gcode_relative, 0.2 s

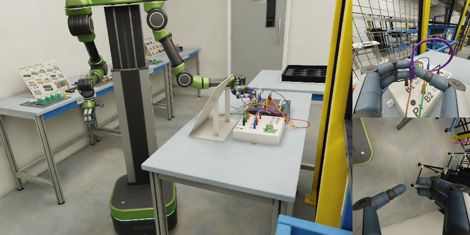R 257 -220 907, 55 1 -84, 84 0 55, 20, tips 0 -19 129, 12 18 130, -12 18 131. L 332 706 1033, 94 34 -7, 33 -94 -11, 5, tips 0 13 128, 12 -10 130, -12 -9 131. Base. Camera 1785 285 1505, -93 0 -36, 3 100 -7

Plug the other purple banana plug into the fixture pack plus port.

T1 G91 G1 X0.0 Y0.0 Z0.0 A0.0 B0.0 C0.0 S20.4
T2 G91 G1 X-0.8 Y-0.1 Z-25.0 A-0.3 B-0.4 C0.0 S0.0
